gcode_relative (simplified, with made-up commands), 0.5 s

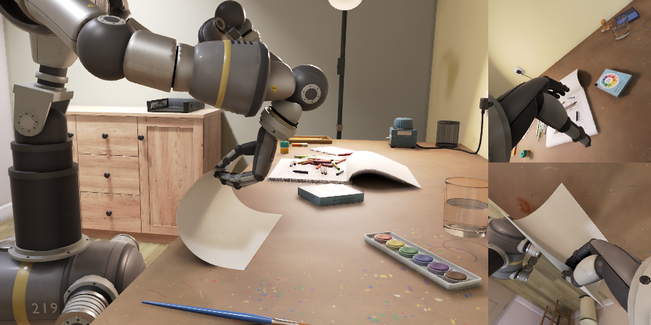R 480 -379 864, -93 23 -28, 28 -7 -96, 0, tips 13 34 103, 17 45 105, 3 46 105, -11 42 103, -23 43 92. L 596 -37 985, 0 0 -100, -100 0 0, 81, tips 13 10 103, 18 -89 104, 3 -90 105, -11 -90 102, -24 -88 86. Camera 481 -1168 1031, 5 98 -19, 100 -5 1

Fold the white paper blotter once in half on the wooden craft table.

T1 G91 G1 X15.7 Y-4.9 Z-19.0 A2.1 B8.2 C0.1 S0.0
T1 M100 (ring) 0.0 -1.3 0.1
T2 G91 G1 X0.0 Y0.1 Z0.0
